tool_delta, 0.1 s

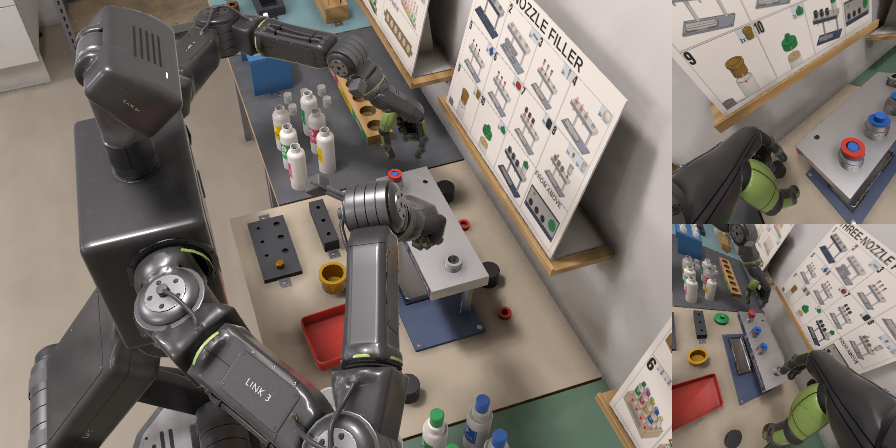R 58 834 697, 0 100 -1, 56 1 83, 72, tips 15 3 125, 24 90 126, 6 90 126, -10 40 66, -22 39 59. L 87 970 1069, 1 95 -30, -100 1 3, 22, tips 15 -21 124, 15 -73 126, 6 -43 74, -10 -40 66, -21 -39 59. Base. Camera 1151, -4 74 67, 100 5 0

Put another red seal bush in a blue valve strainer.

R499500500500500500501t500500500m500500500r500500500l501500500 L483468541500510499500t500500500i500500500m500500500r500500500l500500500 B500500500
